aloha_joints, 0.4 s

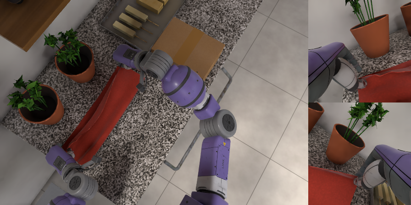R joints 81 70 -15 85 68 -69 0, 591 -498 101, 26 -4 -96, 97 0 26, 0, tips 15 38 124, 16 52 126, 6 45 63, -10 43 56. L joints 124 6 -92 94 32 -79 102, 604 -142 30, 34 -23 -91, -94 -8 -33, 11, tips 15 -28 124, 15 -66 125, 6 -44 74, -10 -40 66. Torso joints 313. Camera 264 -212 1023, 15 -24 -96, -84 -54 0
[2.165, 0.102, -1.601, 1.633, 0.565, -1.386, 1.780, 0.12, 0.015, -0.028, 0.124, 0.015, -0.066, 0.125, 0.006, -0.044, 0.074, -0.010, -0.040, 0.066, 1.413, 1.217, -0.262, 1.491, 1.194, -1.212, 0.000, 0.00, 0.015, 0.038, 0.124, 0.016, 0.052, 0.126, 0.006, 0.045, 0.063, -0.010, 0.043, 0.056, 0.313]

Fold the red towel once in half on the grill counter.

[2.164, 0.106, -1.599, 1.643, 0.570, -1.393, 1.781, 0.08, 0.015, -0.031, 0.124, 0.015, -0.063, 0.125, 0.006, -0.044, 0.074, -0.010, -0.040, 0.067, 1.413, 1.217, -0.262, 1.491, 1.194, -1.212, 0.001, 0.00, 0.016, 0.053, 0.119, 0.018, 0.039, 0.121, 0.006, 0.044, 0.063, -0.010, 0.042, 0.056, 0.313]
